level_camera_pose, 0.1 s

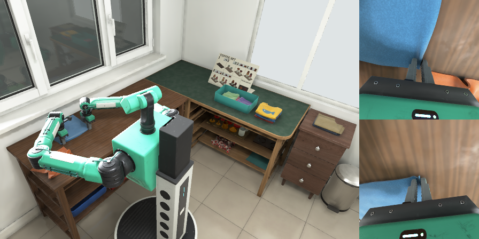R -596 1188 1462, -3 100 2, 78 4 -63, 10. L -723 1188 1295, -3 100 3, 79 4 -62, 12. Base. Camera 1963, 3 60 80, 100 -5 0
R351797616497600502578504437010 L319797574497600503579504438012 B500500500

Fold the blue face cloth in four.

R351798616497600502578504437007 L319798574498600502579503438008
